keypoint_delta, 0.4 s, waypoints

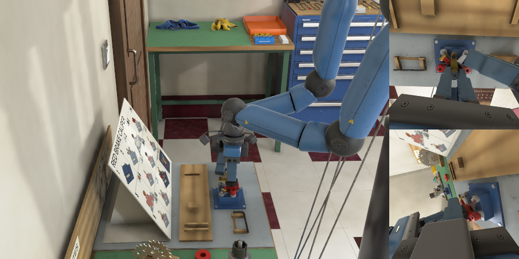R 75 792 1213, -22 37 -90, 9 93 36, 0. L 111 788 1182, 0 100 0, 13 0 99, 16. Base. Camera 881, 0 47 88, 100 1 0

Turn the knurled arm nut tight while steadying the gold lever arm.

R500500500 L500500500502500514498500485 B500500500
